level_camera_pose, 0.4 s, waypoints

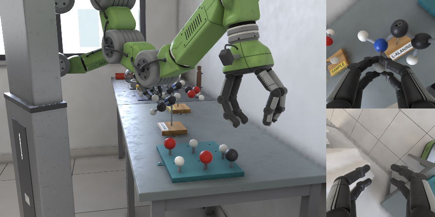R 180 178 602, 15 97 -19, -77 24 59, 46, tips 18 -31 147, 18 31 146, -18 30 146, -18 -30 146. L -32 317 1427, 49 87 4, -36 24 -90, 0, tips 20 1 145, 18 -9 146, -18 -7 144, -18 3 145. Base. Camera 444, 0 26 97, 100 0 0
R545545400515597481423524559046t500500500i500500500m500500500r500500500 L492579607549587504464524410000t500500500i500500500m500500500r500500500 B500500500

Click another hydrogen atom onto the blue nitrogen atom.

Ri500501500m500501500r500499500 L494580606549587504464524410000t499477485i500537475m500531480r500467476
